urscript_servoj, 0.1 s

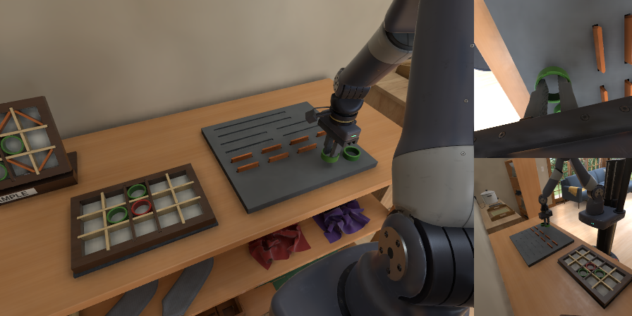R joints 26 44 96 0 40 -116, 444 -190 66, 1 0 -100, 100 0 1, 18. Torso joints 524. Base. Camera 6 302 605, 67 -30 -68, -41 -91 0
servoj([0.4592, 0.7595, 1.6685, -0.0008, 0.7050, -2.0281])
rq_move(213)
set_torso([0.524])
set_base([0.000, 0.000, 0.0000])

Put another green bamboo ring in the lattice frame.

servoj([0.3731, 0.6919, 1.7205, -0.0015, 0.7220, -1.9419])
rq_move(198)
set_base([0.000, 0.000, 0.0001])
